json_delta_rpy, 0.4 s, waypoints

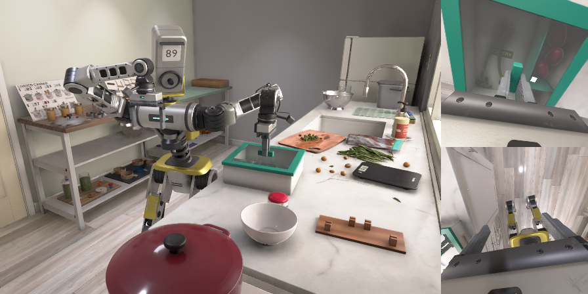R 275 36 215, 0 0 -100, 0 -100 0, 110. L 136 459 103, 0 0 -100, 100 -9 0, 17. Base. Camera 1234 639 504, -90 -30 -33, -31 95 0

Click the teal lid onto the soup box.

{"right": {"position": {"x": 0.6, "y": 2.5, "z": -0.1}, "rotation": {"roll": -0.2, "pitch": 0.1, "yaw": 0.0}}, "left": {"position": {"x": 0.3, "y": 2.2, "z": -1.0}, "grip": 0.00}, "base": {"forward": 0.0, "left": -0.1, "turn_left": 0.0}}
